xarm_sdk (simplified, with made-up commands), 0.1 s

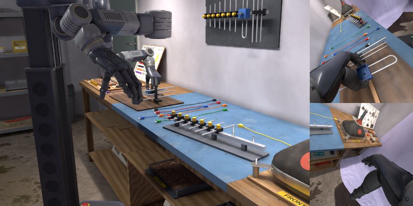R 291 -459 264, 0 0 -100, 94 -34 0, 96, tips 15 -12 123, 21 106 124, 4 106 125, -13 107 122, -28 104 102. L 267 518 79, -13 -11 -99, -55 83 -2, 45, tips 15 -16 124, 24 -76 125, 6 -76 125, -10 -41 57, -21 -41 52. Base. Camera 464 -1270 452, -9 97 -24, 100 9 -4
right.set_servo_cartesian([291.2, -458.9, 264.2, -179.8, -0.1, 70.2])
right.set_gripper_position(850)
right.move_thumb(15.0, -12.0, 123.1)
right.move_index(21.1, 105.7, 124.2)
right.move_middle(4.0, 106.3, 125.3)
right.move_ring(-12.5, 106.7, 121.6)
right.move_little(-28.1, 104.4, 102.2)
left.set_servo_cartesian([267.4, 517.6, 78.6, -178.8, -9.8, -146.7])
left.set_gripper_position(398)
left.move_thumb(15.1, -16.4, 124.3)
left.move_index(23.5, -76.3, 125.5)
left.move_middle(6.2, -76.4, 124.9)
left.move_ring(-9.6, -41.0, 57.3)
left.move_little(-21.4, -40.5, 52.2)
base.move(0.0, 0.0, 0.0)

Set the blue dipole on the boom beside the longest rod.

right.set_servo_cartesian([291.1, -458.8, 264.3, -179.8, -0.1, 70.2])
left.set_servo_cartesian([267.8, 518.0, 81.0, -178.8, -9.8, -146.7])
left.set_gripper_position(265)
left.move_thumb(16.2, -34.4, 121.3)
left.move_index(22.8, -67.0, 124.2)
left.move_middle(5.5, -67.1, 122.8)
left.move_ring(-10.6, -41.9, 56.4)
left.move_little(-21.0, -40.6, 52.1)
